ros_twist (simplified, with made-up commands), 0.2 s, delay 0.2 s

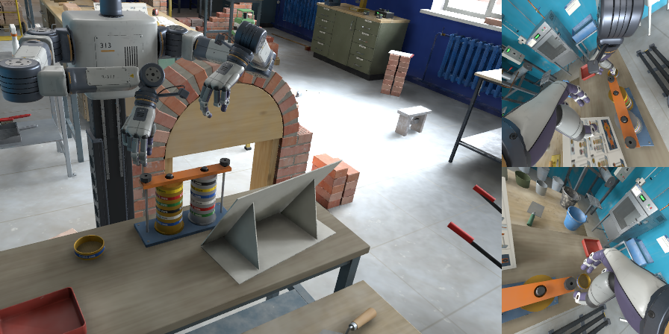R 538 -59 280, -1 1 -100, 79 -62 -1, 47, tips 15 15 125, 24 77 125, 6 78 125, -10 40 67, -21 39 60. L 574 137 411, 0 1 -100, -28 96 0, 47, tips 15 -15 124, 24 -77 125, 6 -78 125, -10 -40 66, -21 -39 60. Base. Camera 1555 -395 856, -72 50 -49, 52 85 10

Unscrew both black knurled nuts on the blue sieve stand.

right_twist: {linear: {x: -0.002, y: -0.003, z: -0.052}, angular: {x: 0.01, y: 0.00, z: -1.40}}
right_gripper: {position: 0.043}
right_thumb: {thumb_x: -0.004, thumb_y: -0.051, thumb_z: 0.008}
right_index: {index_x: 0.004, index_y: 0.031, index_z: 0.004}
right_middle: {middle_x: 0.000, middle_y: 0.022, middle_z: 0.007}
right_ring: {ring_x: 0.000, ring_y: 0.001, ring_z: 0.009}
right_little: {little_x: 0.005, little_y: -0.005, little_z: 0.010}
left_twist: {linear: {x: -0.028, y: 0.057, z: -0.132}, angular: {x: -0.01, y: 0.01, z: -1.68}}
left_gripper: {position: 0.042}
left_thumb: {thumb_x: -0.004, thumb_y: 0.050, thumb_z: 0.008}
left_index: {index_x: 0.004, index_y: -0.030, index_z: 0.004}
left_middle: {middle_x: 0.000, middle_y: -0.022, middle_z: 0.008}
left_ring: {ring_x: 0.000, ring_y: 0.000, ring_z: 0.013}
left_little: {little_x: 0.000, little_y: 0.000, little_z: 0.013}
cmd_vel: {linear: {x: 0.000, y: 0.000}, angular: {z: 0.00}}
